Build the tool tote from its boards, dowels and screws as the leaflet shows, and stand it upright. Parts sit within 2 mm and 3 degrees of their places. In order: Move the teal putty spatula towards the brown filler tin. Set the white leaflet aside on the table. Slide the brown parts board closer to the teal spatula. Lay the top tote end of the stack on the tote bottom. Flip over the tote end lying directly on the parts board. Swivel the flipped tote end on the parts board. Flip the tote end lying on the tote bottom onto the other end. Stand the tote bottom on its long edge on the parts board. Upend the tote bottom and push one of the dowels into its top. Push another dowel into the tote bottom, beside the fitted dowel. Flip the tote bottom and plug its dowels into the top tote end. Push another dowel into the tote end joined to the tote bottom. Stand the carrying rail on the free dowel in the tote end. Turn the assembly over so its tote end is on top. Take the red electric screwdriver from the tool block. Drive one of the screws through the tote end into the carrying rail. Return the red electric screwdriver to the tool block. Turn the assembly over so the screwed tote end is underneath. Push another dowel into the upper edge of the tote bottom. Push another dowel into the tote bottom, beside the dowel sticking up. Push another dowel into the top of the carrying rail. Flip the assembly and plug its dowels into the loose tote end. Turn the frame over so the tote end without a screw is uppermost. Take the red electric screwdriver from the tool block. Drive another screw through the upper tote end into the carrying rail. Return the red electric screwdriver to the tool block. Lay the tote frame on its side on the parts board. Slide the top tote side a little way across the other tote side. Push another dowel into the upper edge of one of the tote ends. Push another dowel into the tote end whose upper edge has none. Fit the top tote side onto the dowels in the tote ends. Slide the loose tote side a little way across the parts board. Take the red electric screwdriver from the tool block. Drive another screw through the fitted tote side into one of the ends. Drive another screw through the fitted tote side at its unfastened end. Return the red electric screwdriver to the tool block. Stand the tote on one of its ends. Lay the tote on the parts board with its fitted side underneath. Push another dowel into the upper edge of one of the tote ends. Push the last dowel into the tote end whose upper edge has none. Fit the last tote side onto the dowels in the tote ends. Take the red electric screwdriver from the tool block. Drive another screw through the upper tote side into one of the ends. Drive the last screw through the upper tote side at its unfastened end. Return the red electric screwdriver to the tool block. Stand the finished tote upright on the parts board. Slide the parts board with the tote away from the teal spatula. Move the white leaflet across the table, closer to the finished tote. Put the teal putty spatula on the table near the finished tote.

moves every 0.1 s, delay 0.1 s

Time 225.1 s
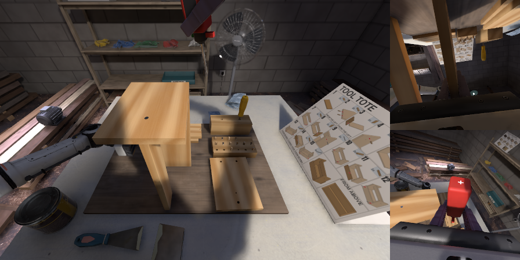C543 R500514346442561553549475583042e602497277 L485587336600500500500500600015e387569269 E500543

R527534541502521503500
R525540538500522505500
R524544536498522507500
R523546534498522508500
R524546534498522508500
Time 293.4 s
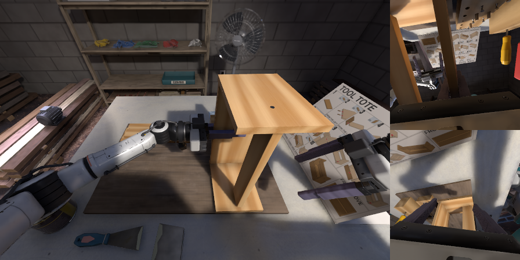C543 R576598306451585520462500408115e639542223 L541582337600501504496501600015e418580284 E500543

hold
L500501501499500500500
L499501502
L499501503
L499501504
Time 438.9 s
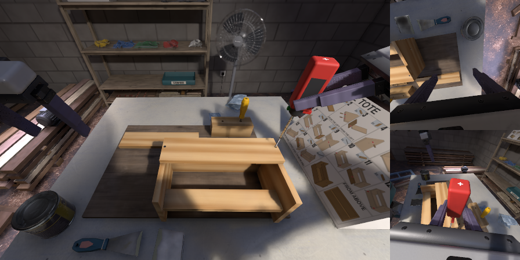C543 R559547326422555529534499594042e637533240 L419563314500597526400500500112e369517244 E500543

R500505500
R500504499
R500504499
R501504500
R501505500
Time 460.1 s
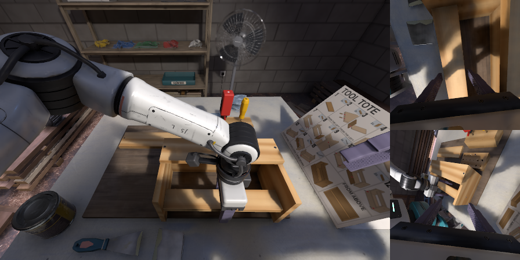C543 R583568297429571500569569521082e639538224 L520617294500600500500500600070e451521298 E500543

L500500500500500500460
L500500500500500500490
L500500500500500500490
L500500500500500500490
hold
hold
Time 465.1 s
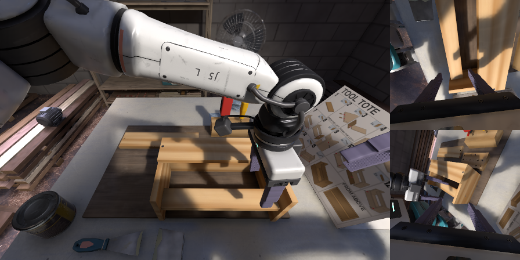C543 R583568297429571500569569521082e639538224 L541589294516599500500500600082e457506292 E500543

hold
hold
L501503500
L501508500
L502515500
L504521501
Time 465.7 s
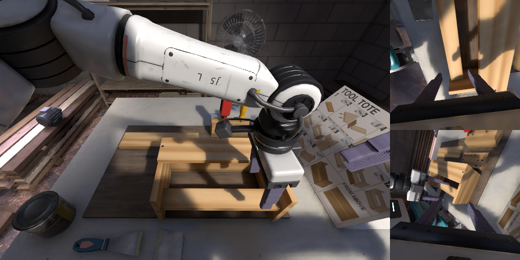C543 R583568297429571500569569521082e639538224 L542592294516599500500500600082e458507293 E500543

L505527501
L505531500
L505535500
L506536500
L505530500
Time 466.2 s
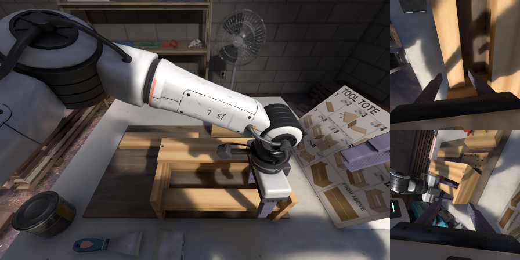C543 R583568297429571500569569521082e639538224 L544609294516599500500500600082e463515294 E500543

L503521500
L502510500
L500503500
hold
L500500500500500500460
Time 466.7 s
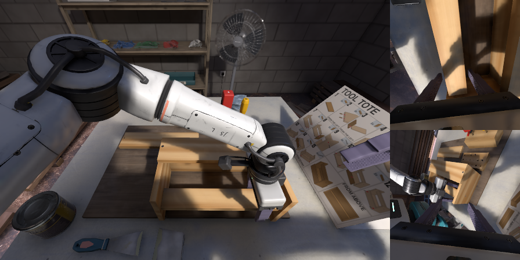C543 R583568297429571500569569521082e639538224 L546617294516599500500500600082e466521295 E500543

L500500500500500500460
L500500500500500500460
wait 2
L500500500500500500460
L500500499500500500490
L500500499500500500490
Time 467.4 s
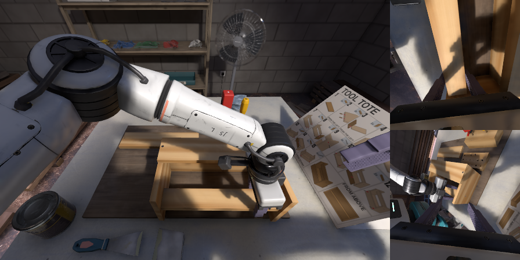C543 R583568297429571500569569521082e639538224 L546617294516599500500500600057e466521295 E500543

L500500499500500500490
hold
hold
hold
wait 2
L500496501501499499500
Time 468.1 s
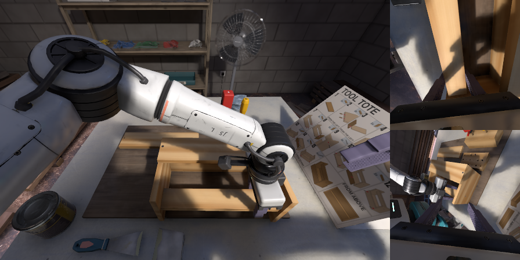C543 R583568297429571500569569521082e639538224 L546617294516599500501500600057e466521295 E500543

L499492501501499497500
L497483501501499494500
L495475501501499491500
L491469501501499488500
L488462501501499486500
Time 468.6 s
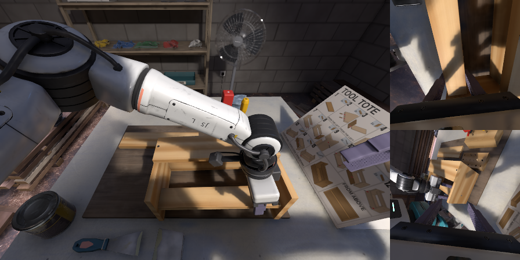C543 R583568297429571500569569521082e639538224 L544609294526596499501500600057e458518296 E500543

L484460501501499485500e449483499
L482460501500499485500e447487496
L479462500500500485500e445491492
L477464500500499485500e444497489
L475466500500499485500
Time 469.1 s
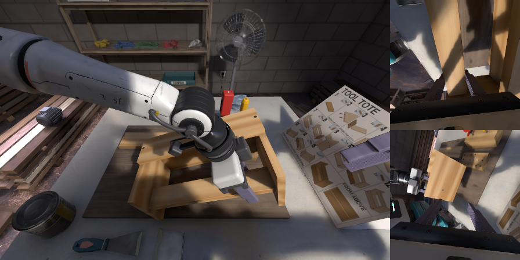C543 R583568297429571500569569521082e639538224 L534589294555584500501500600057e428511295 E500543

L474468500500499485500
L472470500500499486500
L470471500500499485500
L468473501500499485500
L466475501500499485500
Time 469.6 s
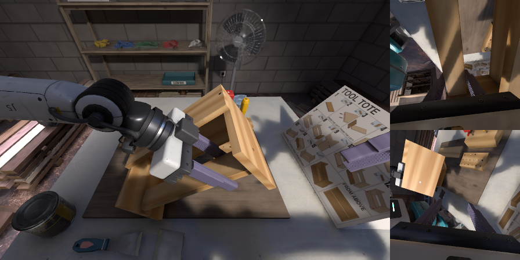C543 R583568297429571500569569521082e639538224 L519572294578563499501500600057e395521284 E500543

L465478501500499485500
L464480501500499485500
L463483501500499485500
L462485501500499486500
L461489500500499486500
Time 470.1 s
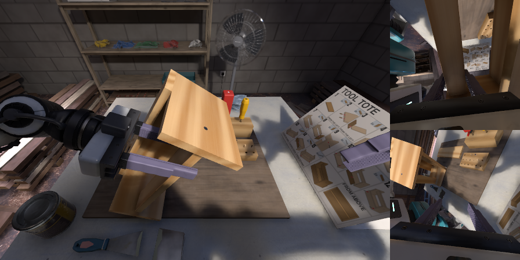C543 R583568297429571500569569521082e639538224 L499561294594535499501500600057e372539260 E500543

L460492500500499486500
L460495500500499487500
L461497500500499487500
L463500500500499488500
L466501500500499489500
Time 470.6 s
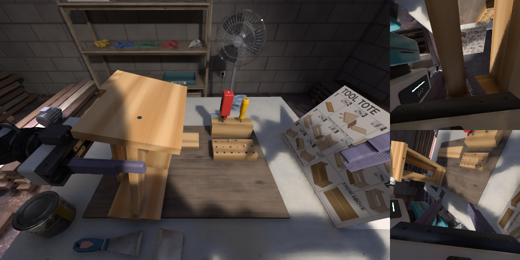C543 R583568297429571500569569521082e639538224 L476556294600505500500500600057e364543237 E500543

L471503500500500491500
L476503500500500492500
L481504500500500494500
L486504500500500496500
L491503500500501498500
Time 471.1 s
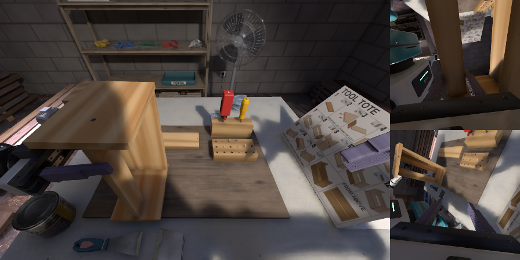C543 R583568297429571500569569521082e639538224 L462557294599486501499500600057e363541230 E500543

L495502500500501500500
hold
hold
hold
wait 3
L499502501500500500500
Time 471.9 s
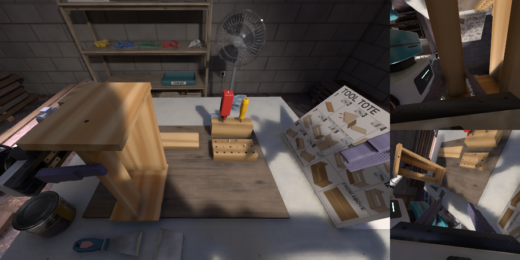C543 R583568297429571500569569521082e639538224 L460557294599484500500500600057e363541230 E500543

hold
hold
R491500503502499501468 L499502501500500500521
R479500506505498502500
R463500509508496504500 L499501501
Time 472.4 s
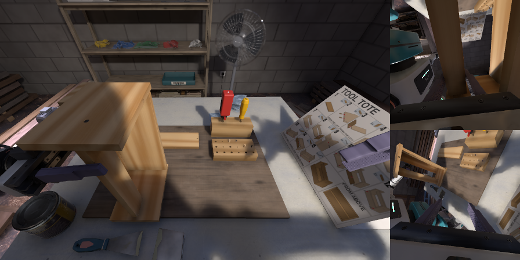C543 R581568297429570501569569522082e639538224 L460557294599484500500500600057e363542231 E500543

R450500513512495506500 L499500501
R444500515513494507500
R443500515514494508500
R442500515514494508500 L500500501
R442500514514494508500
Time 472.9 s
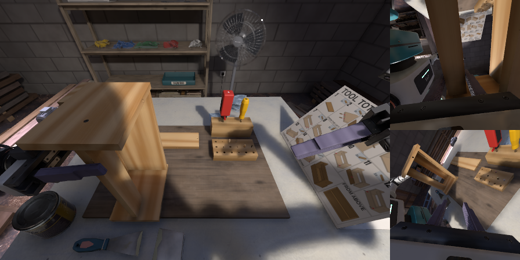C543 R555569304421562507558569543050e638536231 L460557294599484500500500600068e363542230 E500543

R442500515514495508500
R443500515514495508500e491496534
R445501515515494508500
R447503516517494508500
R451507516518494509500
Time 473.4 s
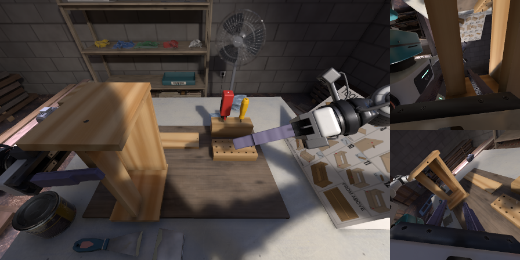C543 R523569312412547511542562567050e634535250 L460557294599484500500500600078e363542231 E500543

R454510517519493510500
R457513518521492511500
R460516518522492512500
R462518518523492513500
R464519518523493513500
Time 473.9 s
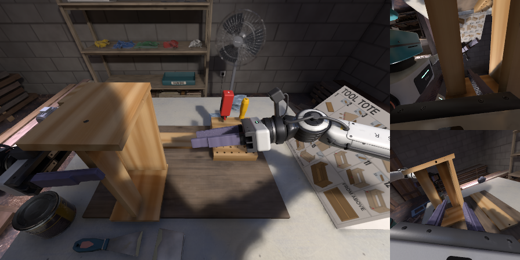C543 R498575321404525510520539590050e623550269 L460557294599484500500500600078e363542230 E500543

R466519517522493512500
R469517514521493511500
R478512510515495508500
R487508507509498504500
R494504503505499502500
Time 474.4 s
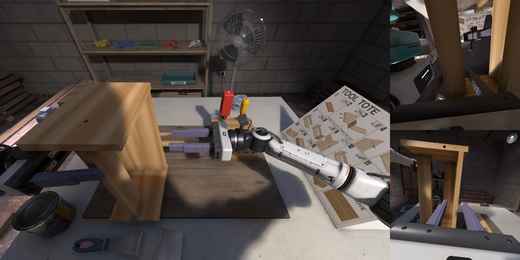C543 R481584328400502501501504600050e603577276 L460557294599484500500500600078e363542230 E500543

R498502501
hold
hold
hold
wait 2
R493500500e498497504 L492501500
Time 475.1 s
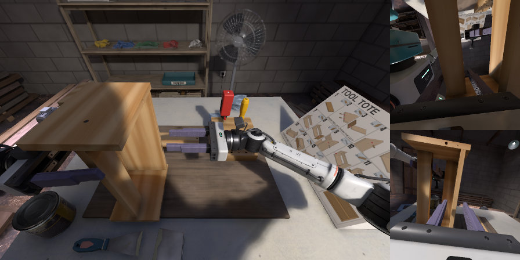C543 R479585329400500500500500600050e600579276 L460557294599484500500500600078e363542231 E500543

R485500500 L483503500
R473500500 L470505500
R465500501 L460507500
R462500501500501500500 L454507500
R464500501 L454507501
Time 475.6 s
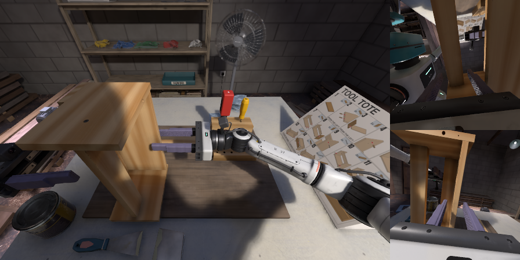C543 R466585330400500500500500600050e593580281 L445559294599484500500500600078e363540228 E500543

R466500500 L456507500
R468500500 L460507500
R475500500 L470505500
R483500501 L482503500
R492500501 L492501500
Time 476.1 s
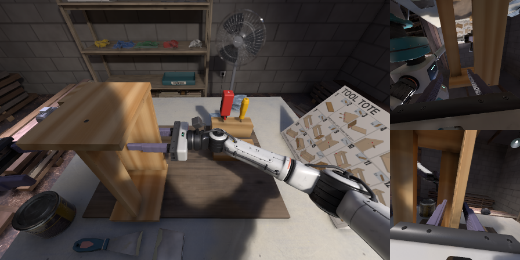C543 R450585330400500501501500600050e579581286 L424563294599484500500500600078e363539227 E500543

hold
L500500500
R501500500500500500460
R500500500500500500460
R500500500500500500460
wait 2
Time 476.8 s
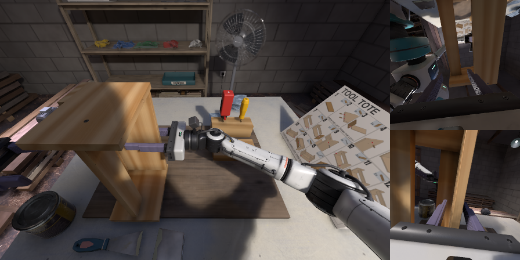C543 R448585330400500501501500600050e577581286 L423563294599484500500500600078e363540227 E500543

R500500500500500500472
hold
hold
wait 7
R500497500
R501493500500500499500
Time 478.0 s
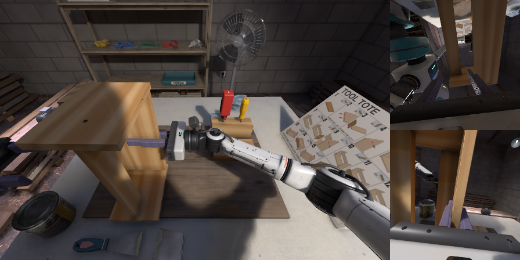C543 R448585330400500501501500600015e577581286 L423563294599484500500500600078e363540227 E500543

R503486500500500497500
R508479499500500495500
R516477499499499491500
R525479498498499485500
R531482499498499482500e527428512
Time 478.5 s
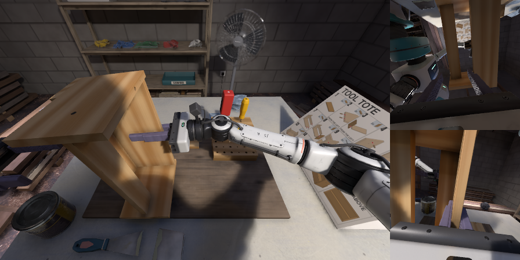C543 R454579330401516501501499600015e584568291 L423563294599484500500500600078e363540227 E500543

R532484499498499482500e520430505
R533490500499500481500
R533495501499500481500
R534499500498500481500
R534503500498500481500
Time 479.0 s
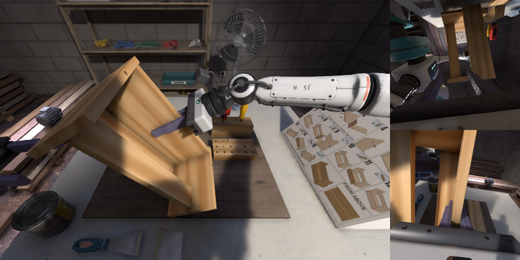C543 R472576329416554501500499600015e594529294 L423562294599484500500500600078e363540227 E500543

R534507500499500481500
R534510500499500480500
R534512500498500480500e489474496
R534515500498500480500e487479498
R535519500498500480500e486484499
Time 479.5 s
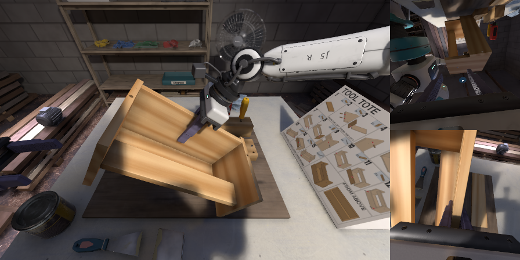C543 R491584329446584501500498600015e590509290 L423563294599484500500500600078e363540227 E500543

R535522499498500480500e484488500
R535524499498500481500e482492502
R534526499498500481500e480495504
R533527499498500481500e481502507
R529526498498500483500e486512510
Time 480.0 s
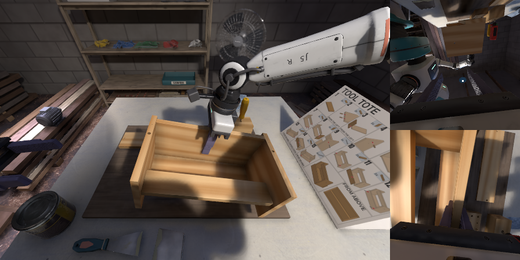C543 R510599330483599502500498600015e580502290 L423563294599484500500500600078e363540227 E500543

R521523498498500488500e494518510
R513518498497500494500e498520510
R506513498497500498500
R502510498
R500506498
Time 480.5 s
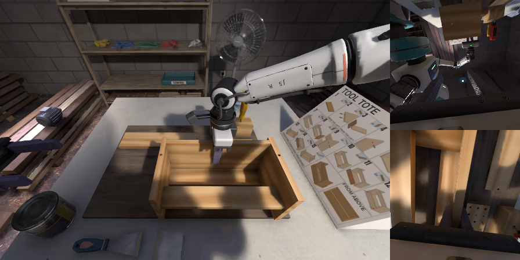C543 R519612330499600502500498600015e576508294 L423563294599484500500500600078e363540227 E500543

R500502498
R500502498
hold
hold
L500500500
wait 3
R500504498499500500530
